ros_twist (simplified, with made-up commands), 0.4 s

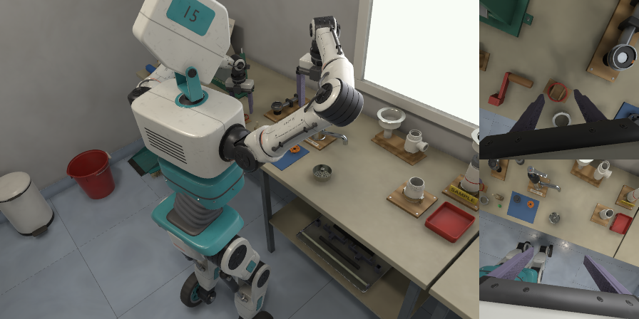R 336 -286 431, 0 0 -100, 0 -100 0, 128. L 595 295 61, 0 0 -100, 33 -94 0, 76. Base. Camera -537 -781 1133, 52 53 -67, 63 -77 -11

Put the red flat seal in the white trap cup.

right_twist: {linear: {x: 0.000, y: 0.000, z: 0.000}, angular: {x: 0.00, y: 0.00, z: 0.00}}
right_gripper: {position: 0.128}
left_twist: {linear: {x: -0.005, y: 0.013, z: -0.067}, angular: {x: 0.00, y: 0.00, z: 0.00}}
left_gripper: {position: 0.076}
cmd_vel: {linear: {x: 0.000, y: 0.000}, angular: {z: 0.000}}
